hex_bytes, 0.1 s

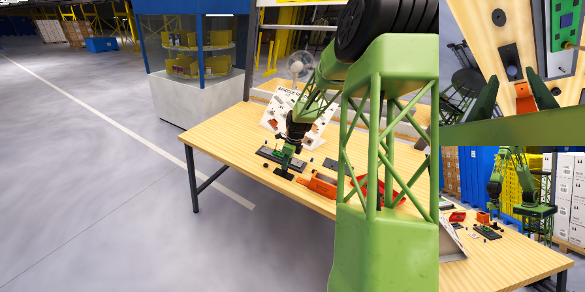R 329 598 682, -1 100 0, 62 0 78, 54. Base. Camera 666, 0 58 82, 100 0 0

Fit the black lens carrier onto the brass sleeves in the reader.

8007FF8338008008007B6800800800
